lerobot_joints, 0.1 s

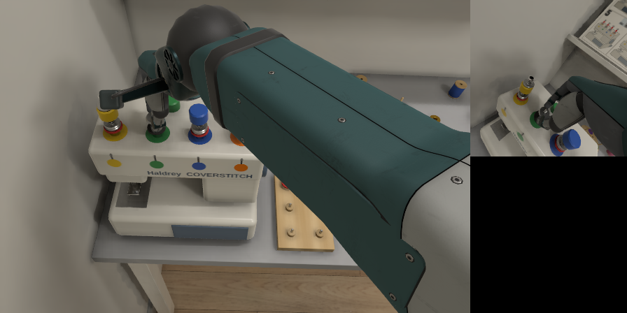R joints 13 13 91 36 18, 645 -108 279, 12 16 -98, 89 -46 3, 11, tips 15 28 124, 15 64 125, 6 44 69. Torso joints 470. Base. Camera 317 71 687, 38 -43 -82, -71 -71 4
{"j1.pos": 12.9, "j2.pos": 12.8, "j3.pos": 91.2, "j4.pos": 35.8, "j5.pos": 18.1, "grip.pos": 11, "thumb_x.pos": 14.9, "thumb_y.pos": 27.8, "thumb_z.pos": 124.4, "index_x.pos": 15.3, "index_y.pos": 63.8, "index_z.pos": 125.3, "middle_x.pos": 6.0, "middle_y.pos": 43.7, "middle_z.pos": 68.7, "t1.pos": 469.9, "forward.pos": 0.0, "left.pos": 0.0, "turn_left.pos": 0.0}

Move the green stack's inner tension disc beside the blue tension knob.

{"j1.pos": 12.9, "j2.pos": 12.7, "j3.pos": 90.5, "j4.pos": 36.6, "j5.pos": 18.1, "grip.pos": 0, "thumb_x.pos": 15.1, "thumb_y.pos": 32.1, "thumb_z.pos": 123.5, "index_x.pos": 16.1, "index_y.pos": 60.2, "index_z.pos": 124.4, "middle_x.pos": 6.0, "middle_y.pos": 43.7, "middle_z.pos": 68.5, "t1.pos": 469.9, "forward.pos": 0.1, "left.pos": 0.0, "turn_left.pos": 0.0}
